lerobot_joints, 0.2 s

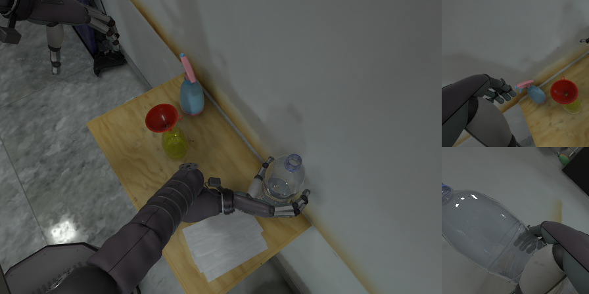R joints -6 74 6 67 36 -72 43, 865 -158 158, 99 11 -1, 11 -99 4, 103, tips 15 -17 139, 21 101 140, 4 100 141, -13 102 136, -28 113 117. L joints -12 5 -4 109 -37 35 26, 597 266 365, 0 0 -100, -100 0 0, 114, tips 15 24 137, 21 -109 141, 4 -109 141, -13 -110 136, -28 -111 118. Torso joints 510. Camera 562 -266 870, 27 34 -90, 82 -57 3
{"right_j1.pos": -6.0, "right_j2.pos": 73.7, "right_j3.pos": 6.2, "right_j4.pos": 67.2, "right_j5.pos": 36.0, "right_j6.pos": -72.4, "right_j7.pos": 43.1, "right_grip.pos": 90, "right_thumb_x.pos": 15.5, "right_thumb_y.pos": -17.4, "right_thumb_z.pos": 139.4, "right_index_x.pos": 21.2, "right_index_y.pos": 101.3, "right_index_z.pos": 140.0, "right_middle_x.pos": 3.8, "right_middle_y.pos": 100.4, "right_middle_z.pos": 140.6, "right_ring_x.pos": -12.8, "right_ring_y.pos": 101.8, "right_ring_z.pos": 135.9, "right_little_x.pos": -28.2, "right_little_y.pos": 112.9, "right_little_z.pos": 116.7, "left_j1.pos": -11.5, "left_j2.pos": 5.0, "left_j3.pos": -3.6, "left_j4.pos": 109.0, "left_j5.pos": -37.3, "left_j6.pos": 35.3, "left_j7.pos": 26.2, "left_grip.pos": 100, "left_thumb_x.pos": 15.0, "left_thumb_y.pos": 24.4, "left_thumb_z.pos": 137.4, "left_index_x.pos": 21.1, "left_index_y.pos": -109.2, "left_index_z.pos": 140.6, "left_middle_x.pos": 4.0, "left_middle_y.pos": -109.3, "left_middle_z.pos": 140.5, "left_ring_x.pos": -12.6, "left_ring_y.pos": -110.0, "left_ring_z.pos": 135.9, "left_little_x.pos": -28.1, "left_little_y.pos": -111.1, "left_little_z.pos": 118.1, "t1.pos": 510.2}

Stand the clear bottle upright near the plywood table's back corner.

{"right_j1.pos": -6.1, "right_j2.pos": 73.3, "right_j3.pos": 6.2, "right_j4.pos": 68.1, "right_j5.pos": 36.0, "right_j6.pos": -72.8, "right_j7.pos": 43.4, "right_grip.pos": 90, "right_thumb_x.pos": 15.5, "right_thumb_y.pos": -17.5, "right_thumb_z.pos": 139.3, "right_index_x.pos": 20.9, "right_index_y.pos": 101.4, "right_index_z.pos": 140.9, "right_middle_x.pos": 3.9, "right_middle_y.pos": 100.3, "right_middle_z.pos": 140.5, "right_ring_x.pos": -12.9, "right_ring_y.pos": 102.0, "right_ring_z.pos": 135.9, "right_little_x.pos": -26.3, "right_little_y.pos": 108.4, "right_little_z.pos": 119.1, "left_j1.pos": -11.5, "left_j2.pos": 5.0, "left_j3.pos": -3.6, "left_j4.pos": 109.0, "left_j5.pos": -37.2, "left_j6.pos": 35.3, "left_j7.pos": 26.2, "left_grip.pos": 100, "left_thumb_x.pos": 15.0, "left_thumb_y.pos": 24.4, "left_thumb_z.pos": 137.4, "left_index_x.pos": 21.1, "left_index_y.pos": -109.2, "left_index_z.pos": 140.6, "left_middle_x.pos": 4.0, "left_middle_y.pos": -109.3, "left_middle_z.pos": 140.5, "left_ring_x.pos": -12.6, "left_ring_y.pos": -110.0, "left_ring_z.pos": 135.9, "left_little_x.pos": -28.1, "left_little_y.pos": -111.1, "left_little_z.pos": 118.1, "t1.pos": 510.2}
